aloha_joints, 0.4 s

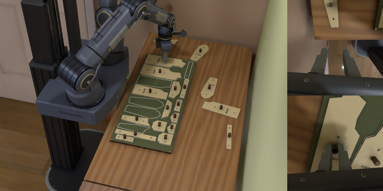R joints -62 78 0 68 -12 52 48, 299 286 34, 1 0 -100, 40 -92 0, 11. L joints -9 -10 -63 126 -29 45 -42, 181 459 146, 0 0 -100, -9 -100 0, 30. Torso joints 528. Base. Camera 612 -1298 1294, -19 71 -68, 97 26 0
[-0.151, -0.176, -1.096, 2.197, -0.506, 0.793, -0.730, 0.27, -1.087, 1.358, -0.002, 1.183, -0.208, 0.916, 0.831, 0.10, 0.528, 0.000, 0.000, 0.000]

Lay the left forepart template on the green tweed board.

[-0.152, -0.176, -1.096, 2.197, -0.506, 0.794, -0.731, 0.27, -1.086, 1.363, -0.002, 1.175, -0.208, 0.921, 0.829, 0.27, 0.528, 0.000, 0.000, 0.000]
